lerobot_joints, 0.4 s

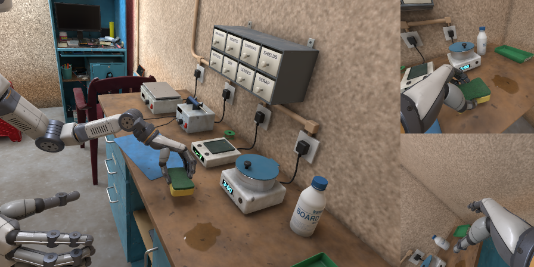R joints 22 18 -38 127 -23 -58 122, 508 -12 258, 68 72 -11, 73 -67 12, 96, tips 15 -12 123, 21 106 124, 4 106 125, -13 107 122, -28 104 102. L joints 11 31 17 95 37 -58 31, 535 371 74, 44 -37 -82, -80 -57 -17, 47, tips 16 -13 125, 21 -75 125, 4 -76 125, -13 -72 122, -28 -73 110. Torso joints 557. Camera 739 -248 583, -22 85 -48, 94 31 11
{"right_j1.pos": 22.0, "right_j2.pos": 17.7, "right_j3.pos": -37.6, "right_j4.pos": 126.9, "right_j5.pos": -22.8, "right_j6.pos": -58.3, "right_j7.pos": 122.4, "right_grip.pos": 100, "right_thumb_x.pos": 14.9, "right_thumb_y.pos": -12.0, "right_thumb_z.pos": 123.1, "right_index_x.pos": 21.1, "right_index_y.pos": 105.6, "right_index_z.pos": 124.2, "right_middle_x.pos": 3.9, "right_middle_y.pos": 106.3, "right_middle_z.pos": 125.3, "right_ring_x.pos": -12.6, "right_ring_y.pos": 106.7, "right_ring_z.pos": 121.6, "right_little_x.pos": -28.2, "right_little_y.pos": 104.3, "right_little_z.pos": 102.2, "left_j1.pos": 11.2, "left_j2.pos": 31.0, "left_j3.pos": 17.3, "left_j4.pos": 95.2, "left_j5.pos": 37.1, "left_j6.pos": -58.2, "left_j7.pos": 30.7, "left_grip.pos": 49, "left_thumb_x.pos": 16.1, "left_thumb_y.pos": -13.3, "left_thumb_z.pos": 124.6, "left_index_x.pos": 20.6, "left_index_y.pos": -75.4, "left_index_z.pos": 125.0, "left_middle_x.pos": 3.8, "left_middle_y.pos": -75.7, "left_middle_z.pos": 125.2, "left_ring_x.pos": -13.0, "left_ring_y.pos": -72.3, "left_ring_z.pos": 122.2, "left_little_x.pos": -27.6, "left_little_y.pos": -72.8, "left_little_z.pos": 109.5, "t1.pos": 557.1}

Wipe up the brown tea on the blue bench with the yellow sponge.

{"right_j1.pos": 22.0, "right_j2.pos": 17.7, "right_j3.pos": -37.6, "right_j4.pos": 126.9, "right_j5.pos": -22.8, "right_j6.pos": -58.3, "right_j7.pos": 122.4, "right_grip.pos": 100, "right_thumb_x.pos": 14.9, "right_thumb_y.pos": -12.0, "right_thumb_z.pos": 123.1, "right_index_x.pos": 21.1, "right_index_y.pos": 105.6, "right_index_z.pos": 124.3, "right_middle_x.pos": 3.9, "right_middle_y.pos": 106.3, "right_middle_z.pos": 125.3, "right_ring_x.pos": -12.6, "right_ring_y.pos": 106.7, "right_ring_z.pos": 121.6, "right_little_x.pos": -28.2, "right_little_y.pos": 104.3, "right_little_z.pos": 102.2, "left_j1.pos": 21.8, "left_j2.pos": 24.2, "left_j3.pos": 9.7, "left_j4.pos": 87.1, "left_j5.pos": 22.6, "left_j6.pos": -56.1, "left_j7.pos": 37.9, "left_grip.pos": 36, "left_thumb_x.pos": 15.3, "left_thumb_y.pos": -17.4, "left_thumb_z.pos": 124.4, "left_index_x.pos": 21.6, "left_index_y.pos": -75.4, "left_index_z.pos": 125.0, "left_middle_x.pos": 4.0, "left_middle_y.pos": -74.7, "left_middle_z.pos": 125.0, "left_ring_x.pos": -12.8, "left_ring_y.pos": -69.6, "left_ring_z.pos": 121.8, "left_little_x.pos": -27.4, "left_little_y.pos": -72.4, "left_little_z.pos": 109.5, "t1.pos": 557.1}
